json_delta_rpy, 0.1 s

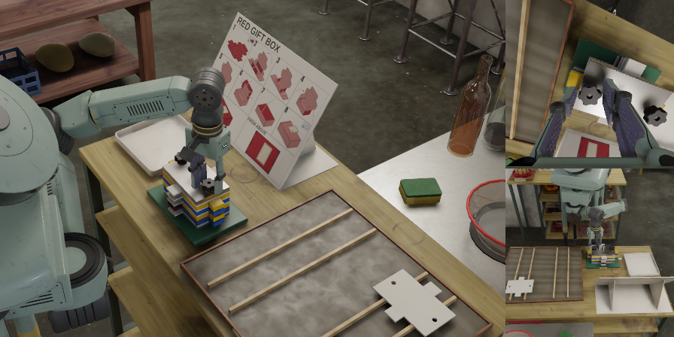R 544 234 130, 0 0 -100, -63 78 0, 41. Base. Camera 275 -860 1126, 24 72 -65, 95 -30 3

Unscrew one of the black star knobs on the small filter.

{"arm": {"rotation": {"roll": 0.0, "pitch": 0.0, "yaw": -8.5}, "grip": 0.21}}
